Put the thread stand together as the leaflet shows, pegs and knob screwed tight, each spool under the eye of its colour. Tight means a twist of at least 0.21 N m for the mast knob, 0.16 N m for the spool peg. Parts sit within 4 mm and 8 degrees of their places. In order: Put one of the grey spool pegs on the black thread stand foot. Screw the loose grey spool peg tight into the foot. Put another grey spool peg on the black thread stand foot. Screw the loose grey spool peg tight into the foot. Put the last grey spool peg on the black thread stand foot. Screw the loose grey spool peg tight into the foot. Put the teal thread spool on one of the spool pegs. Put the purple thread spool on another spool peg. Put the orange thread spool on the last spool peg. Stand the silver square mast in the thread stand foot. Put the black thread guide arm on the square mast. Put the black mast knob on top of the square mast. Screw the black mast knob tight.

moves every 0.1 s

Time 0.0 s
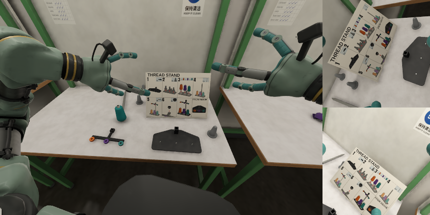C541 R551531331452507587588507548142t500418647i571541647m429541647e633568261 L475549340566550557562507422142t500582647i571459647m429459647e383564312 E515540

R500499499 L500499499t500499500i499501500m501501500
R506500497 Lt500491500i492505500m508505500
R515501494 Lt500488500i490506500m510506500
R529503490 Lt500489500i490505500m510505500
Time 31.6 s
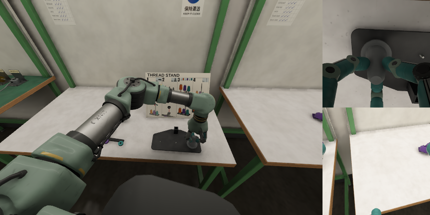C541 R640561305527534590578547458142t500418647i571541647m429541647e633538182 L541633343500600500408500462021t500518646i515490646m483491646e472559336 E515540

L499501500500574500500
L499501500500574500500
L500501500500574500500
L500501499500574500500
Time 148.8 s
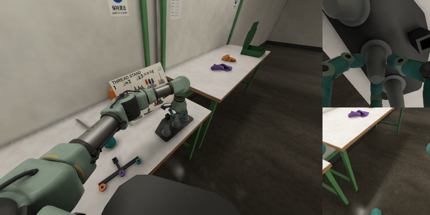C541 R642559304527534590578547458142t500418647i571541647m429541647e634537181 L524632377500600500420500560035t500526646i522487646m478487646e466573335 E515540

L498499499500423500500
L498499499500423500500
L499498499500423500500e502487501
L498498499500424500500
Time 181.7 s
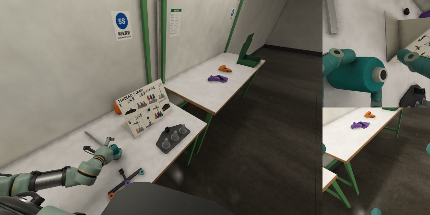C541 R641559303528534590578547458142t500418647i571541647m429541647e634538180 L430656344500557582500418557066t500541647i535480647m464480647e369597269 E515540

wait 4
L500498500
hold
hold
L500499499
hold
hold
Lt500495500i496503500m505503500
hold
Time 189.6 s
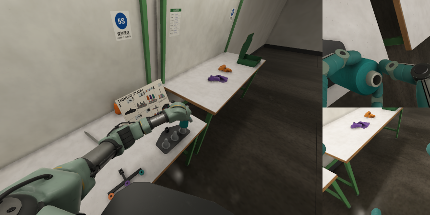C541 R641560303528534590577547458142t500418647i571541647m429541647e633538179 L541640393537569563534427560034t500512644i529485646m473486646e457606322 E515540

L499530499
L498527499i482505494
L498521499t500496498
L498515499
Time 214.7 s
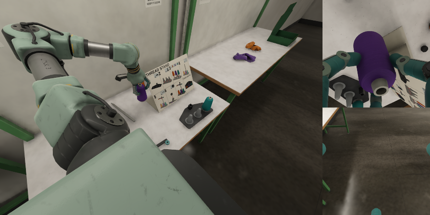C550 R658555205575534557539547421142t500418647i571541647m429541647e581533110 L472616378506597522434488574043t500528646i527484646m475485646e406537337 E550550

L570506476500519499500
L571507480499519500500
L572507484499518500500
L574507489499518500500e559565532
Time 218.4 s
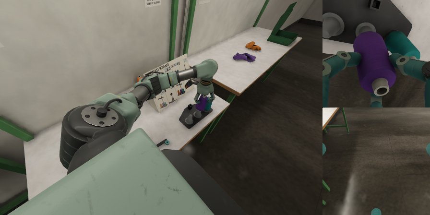C550 R657555205575534557539547421142t500418647i571541647m429541647e580533109 L565636375519598510509488599043t500529646i527484646m475485646e486589352 E550550

L499535500501500499500
L499533500
L499528500
L499521500
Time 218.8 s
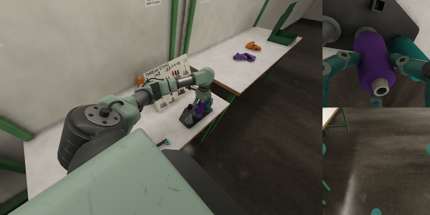C550 R657555205574534557539547421142t500418647i571541647m429541647e580533109 L565646375519598510509488599043t500529646i527484646m475485646e486595349 E550550

L498516500
L499511499
L498508500
hold
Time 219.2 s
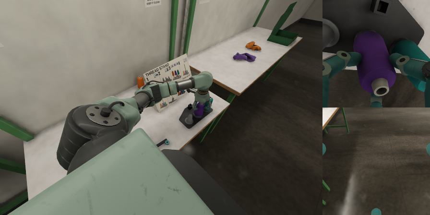C550 R657555205575534557539547421142t500418647i571541647m429541647e580533109 L565651375519598511509488599043t500529646i527484646m475485646e486597348 E550550

hold
hold
L499499499
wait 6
Lt501492497i489507496m508505497
Lt500499500i499500500m501500500
Lt500501500i501499500m499499500
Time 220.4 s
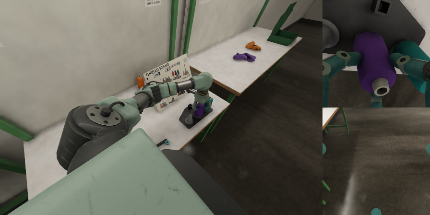C550 R657555205575534557539547421142t500418647i571541647m429541647e580533109 L565651375519598511509488599046t500530647i528484647m474485646e486598348 E550550

Lt500502500i502499500m498498500
L499500499t500503500i503499500m497498500
Lt500509500i507496500m493496500
Lt500511500m493496501
Lt500507500
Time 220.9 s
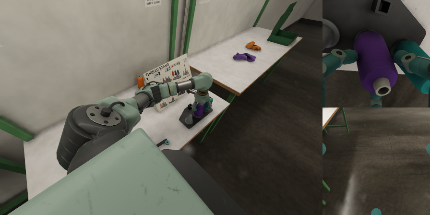C550 R657555205574534557539547421142t500418647i571541647m429541647e580533109 L565652374519598511509488599061t500539647i534480647m468481646e486598348 E550550

Lt500502500
hold
Lm499500500
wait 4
L499498500
L499496500
L499492500
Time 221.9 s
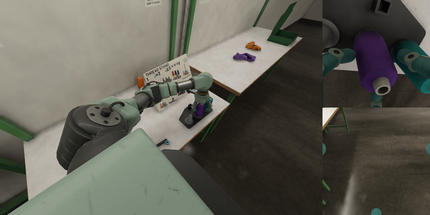C550 R657555205575534557539547421142t500418647i571541647m429541647e580533109 L565651375519598511509488599066t500541647i536479647m465480647e486598348 E550550

L499483500
L498471500
L495458503502500500500
L490446508505500500500
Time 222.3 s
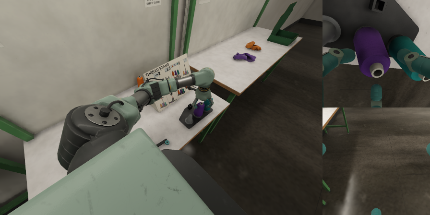C550 R657555205574534557539547421142t500418647i571541647m429541647e580533109 L565643375519597512509487599066t500541647i536479647m465480647e486595350 E550550

L482439515511499501500
L474437521516499501500
L468438526520499502500
L465439530522499502500
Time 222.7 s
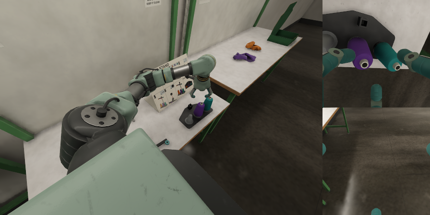C550 R657555205574534557539547421142t500418647i571541647m429541647e580533109 L558624382518594528508470595066t500541647i536479647m465480647e480586355 E550550

L464441533522499502500
L462446537521498502500
L459454541519498502500e471483507
L455463547516499502500e468488504
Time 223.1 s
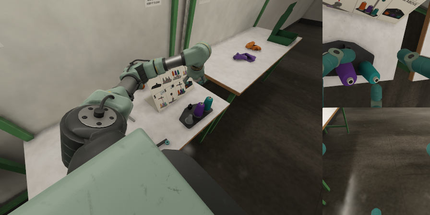C550 R658555205575534557539547421142t500418647i571541647m429541647e580533109 L547608394516586548507450586066t500541647i536479647m465480647e471578359 E550550

L453471552513499501500
L451477555510499501500
L451480557509499501500
L450482557509500501500
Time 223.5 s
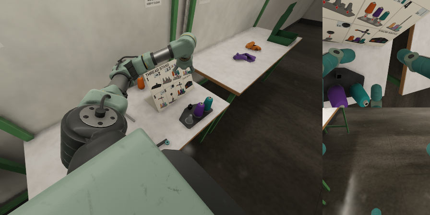C550 R658555205575534557539547421142t500418647i571541647m429541647e580533109 L532601411515581557507441581066t500541647i536479647m465480647e460575359 E550550

L451482557509500501500
L451482557509500501500
L451482557509499501500
L451482556509499500500
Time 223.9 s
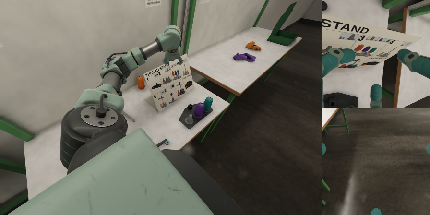C550 R658555205575534557539547421142t500418647i571541647m429541647e580533109 L518596429514575564508434575066t500541647i536479647m465480647e451572359 E550550

L450483556509499500500
L448485555509500500500
L445491550511500501500
L440500543513499501500
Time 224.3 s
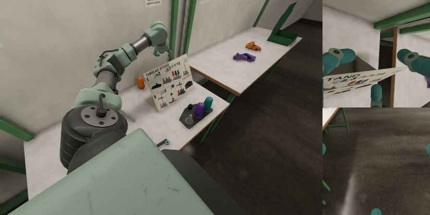C550 R658555205575534557539547421142t500418647i571541647m429541647e580533109 L502592447513569571508428569066t500541647i536479647m465480647e445569358 E550550

L438514532514499501500
R499499499 L437527521513499501500
L441540511511500501500
L445549504
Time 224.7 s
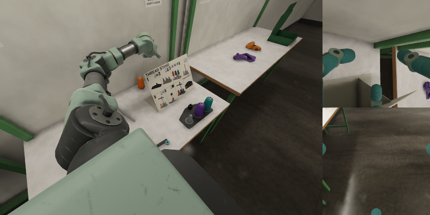C550 R658555205575534557539547421142t500418647i571541647m429541647e580533109 L484600454512559580508419559066t500541647i536479647m465480647e433568354 E550550

L450555500504500500500
L452558498
L454559497
L454559497
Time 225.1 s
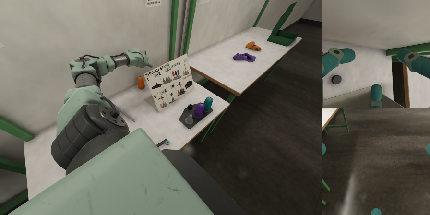C550 R658555205575534557539547421142t500418647i571541647m429541647e581533109 L469618455512557581508418557066t500541647i536479647m465480647e424568350 E550550

L458554497
L464546497
L473535497
L480525497
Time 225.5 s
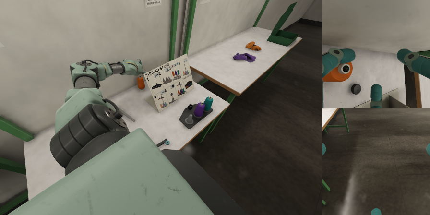C550 R658555205575534557539547421142t500418647i571541647m429541647e581533109 L458633454512557581508418557066t500541647i536479647m465480647e423571348 E550550

L487516498
L493508498
hold
hold
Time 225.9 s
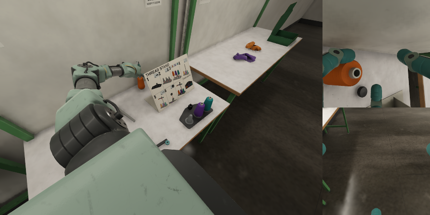C550 R658555205575534557539547421142t500418647i571541647m429541647e581533109 L456636454512557581508418557066t500541647i536479647m465480647e423573348 E550550

hold
hold
hold
hold
L501497498
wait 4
L499505499
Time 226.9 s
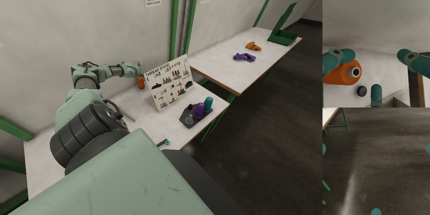C550 R658555205575534557539547421142t500418647i571541647m429541647e581533109 L456636454512557581508418557066t500541647i536479647m465480647e422573348 E550550

L499513500
L500525500
L500531500
L500532499
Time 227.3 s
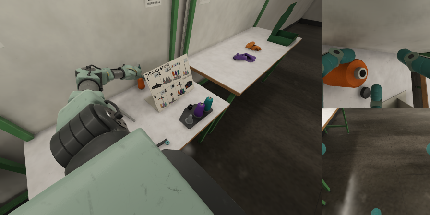C550 R658555205575534557539547421142t500418647i571541647m429541647e581533109 L456642454512557581508418557066t500541647i536479647m465480647e425577348 E550550

L500527499
L500520499
L500514499
hold
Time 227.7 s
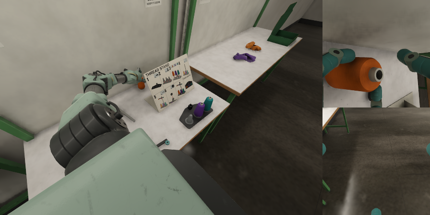C550 R658555205575534557539547421142t500418647i571541647m429541647e581533109 L456650454512557581508418557066t500541647i536479647m465480647e429583347 E550550

hold
hold
hold
hold
Lt500495500i496503500m505503500
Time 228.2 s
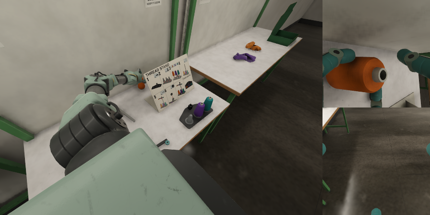C550 R658555205575534557539547421142t500418647i571541647m429541647e581533109 L456651454512557581508418557066t500541647i536479647m465480647e429584348 E550550

hold
Lt500495500i495503500m505503500
Lt500495500i495502500m505503500
Lt500495500i495502500m505503500
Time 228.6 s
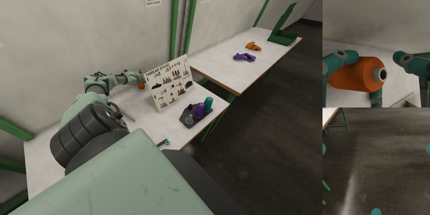C550 R658555205575534557539547421142t500418647i571541647m429541647e581533109 L456651454512557581508418557053t500534647i531482647m470483647e429584348 E550550

Lt500495500i499500500m501500500
Lt500495500m500499499
Lt500495500
Lt500495500
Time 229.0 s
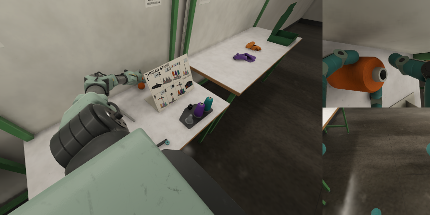C550 R658555205575534557539547421142t500418647i571541647m429541647e581533109 L456651454512557581508418557050t500527647i531482647m469483647e429584348 E550550

Lt500495500
Lt500495500
Lt500495500
Lt500495500
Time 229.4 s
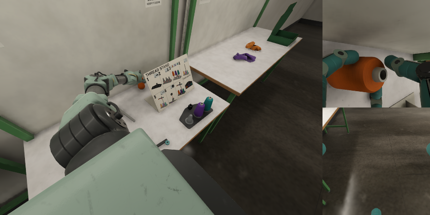C550 R658555205575534557539547421142t500418647i571541647m429541647e581533109 L456651454512557581508418557046t500521647i531482647m469482647e429584347 E550550

Lt500495500
Lt500495500
Lt500497499i495503499m505502499
L500499498t500493496i488507496m511506497
Lt500489494i482510493m517510494
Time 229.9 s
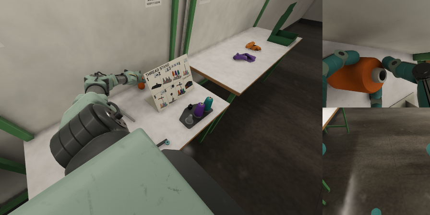C550 R658555205575534557539547421142t500418647i571541647m429541647e581533109 L456651454512557581508418557041t500517647i530483647m471483646e429584348 E550550

L499497498t500488494i482510493m517509494
L499492498m516506495
L500482498t500490495
L502470498500501500500i482509494
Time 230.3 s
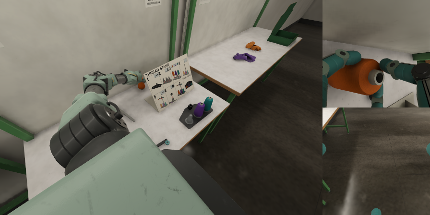C550 R658555205575534557539547421142t500418647i571541647m429541647e581533109 L456650454512557581508418557034t500512644i529486646m473487646e428583347 E550550

L507456496500503500500t500495498i482507494m516504495
L514444491500505501500t500498499i482505494m517504494
L521434487499508501500i481504494
L526428485499509501500
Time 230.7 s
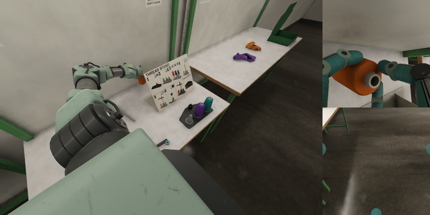C550 R658555205575534557539547421142t500418647i571541647m429541647e581533109 L460635452515557581511418556032t500511643i528487646m473486646e422571348 E550550

L528426484499510501500t500498499i481503494
L529426483499510500500m518503494
L529426483499510500500
L529426484498510500500t500499500i481503494
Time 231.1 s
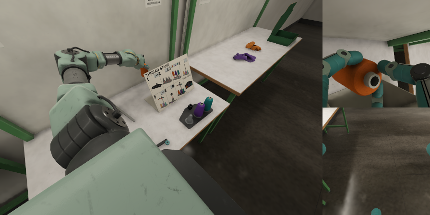C550 R658555205575534557539547421142t500418647i571541647m429541647e581533109 L469613448522558578517419556032t500511643i528486646m473486646e417557347 E550550

L528426484498511501500
L529426484498511501500i481502494
L530428481499511501500
L534432476499512501500t500499500
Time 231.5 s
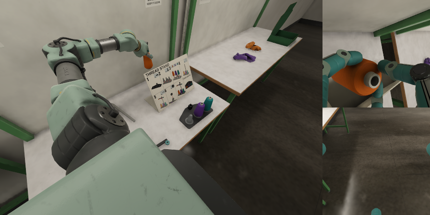C550 R658555205575534557539547421142t500418647i571541647m429541647e581533109 L478591443530560574524420555033t500511644i528486646m473486646e415551346 E550550

L538444467499513501500i481502494m518502494
L543461457498514501500t500500499
L547482448498514501500t500501500
L548500444498514501500m519502493
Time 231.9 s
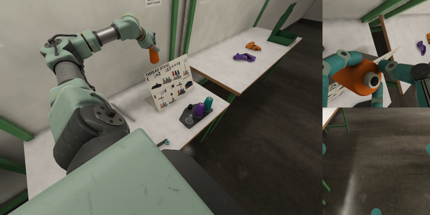C550 R658555205575534557539547421142t500418647i571541647m429541647e581533109 L491577432539562568532421553033t500511643i528486646m473486646e415550346 E550550

L547515444498514500500t500495497i484507494m515507494
L546528446498514500500
L544537449498513500500m515506495
L543543451498512501500
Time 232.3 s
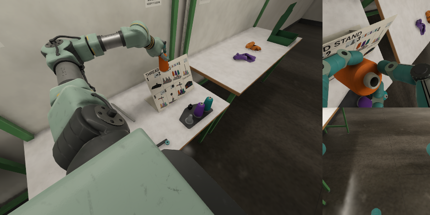C550 R658555205575534557539547421142t500418647i571541647m429541647e581533110 L506584415548563561540422549032t500510643i528487646m472487645e415551346 E550550

L542545452498511501500
L542544451499509500500t500496499
L542543449499507500500i484505495m516505495
L542541448499506500500
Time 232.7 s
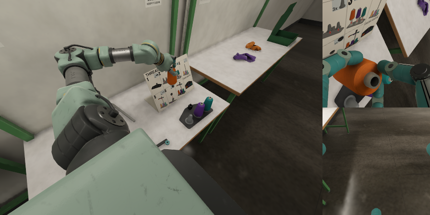C550 R658555205575534557539547421142t500418647i571541647m429541647e581533109 L519598400553564555546424545032t500510643i528487646m472487646e420559349 E550550

L542540447499505500500t500496498
L543539447499505500500
L543539447500504500500m516505495
L543539447500504500500
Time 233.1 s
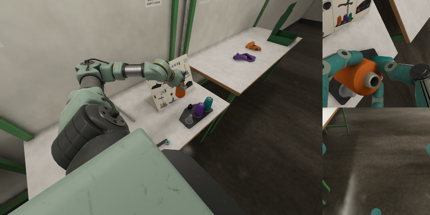C550 R658555205575534557539547421142t500418647i571541647m429541647e581533109 L532611384556565551548424544032t500510643i528487646m472487646e429573351 E550550

L541537449500503500500
L537534453500503500500i483504494
L531528461500503500500
L524522469m516504494
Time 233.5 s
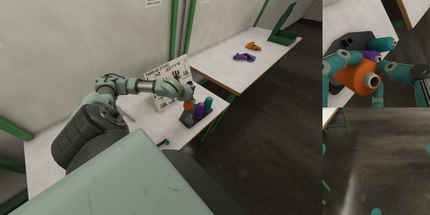C550 R658555205575534557539547421142t500418647i571541647m429541647e580533109 L544622369557565549550424542032t500510643i528487646m472487646e441589350 E550550

L518516477500502500500
L513512483t500497498
L508507488
L504504493
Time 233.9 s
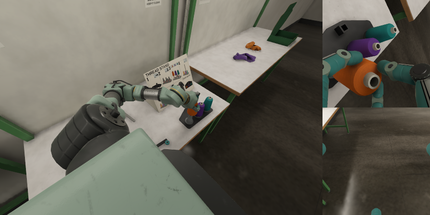C550 R658555205575534557539547421142t500418647i571541647m429541647e580533110 L549627363558565548551424541032t500510643i528486646m472487646e446596349 E550550

hold
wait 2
Lm517504494
hold
Li483504494
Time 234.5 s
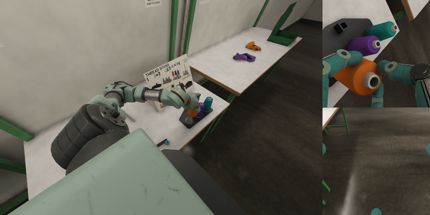C550 R658555205575534557539547421142t500418647i571541647m429541647e580533110 L550628362558565548551424541032t500510643i528486646m472487646e447597348 E550550

hold
L498499501
hold
Li482504494
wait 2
L499500501498500502500m517503494
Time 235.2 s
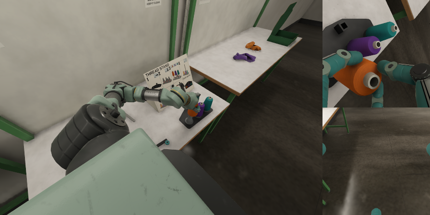C550 R658555205575534557539547421142t500418647i571541647m429541647e580533110 L550628363558565548551424541032t500510643i528486646m472487646e447596348 E550550

L501502502496500505500
L502507503494500508500
L504514503492500510500m517504494
L502525503494500509500t500498499i482503494
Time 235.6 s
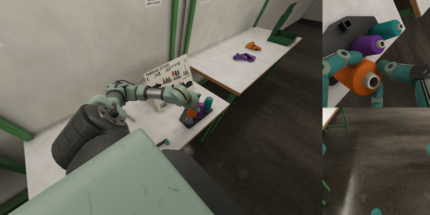C550 R658555205575534557539547421142t500418647i571541647m429541647e580533110 L550630363554572545556430545032t500510643i528486646m472486646e450596349 E550550

L501532501e508513494
L499535500e503517491
L499532499e500517490
L498525500
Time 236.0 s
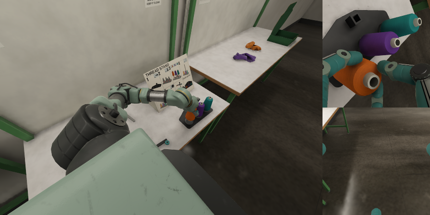C550 R658555205574534557539547421142t500418647i571541647m429541647e580533109 L551641364550576542559435547032t500510643i528486646m472486646e451600348 E550550

L499520499
L499514500
L499510500
Lm518504494
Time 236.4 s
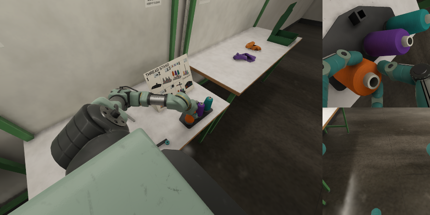C550 R658555205575534557539547421142t500418647i571541647m429541647e580533110 L551646364550576542559435547032t500510643i528486646m472486646e451602346 E550550

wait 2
Lt500499500i487504496m513504496
Li495501499m505501499
Lt500501500i501499500m500499500
Lt500502500i502498500m498498500
Lt500503500i502498500m498498500
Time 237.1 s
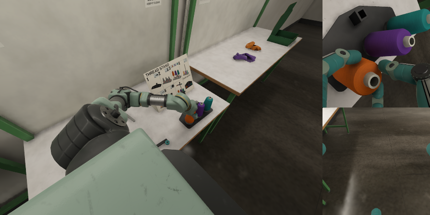C550 R658555205575534557539547421142t500418647i571541647m429541647e580533110 L551647364550576542559435547036t500512643i530486646m470486646e451602346 E550550

Lt500504500i503498500m497497500
Lt500522502i510493500m490492500
Lt500523503i508493501
Lt500519502i504496500m495496500
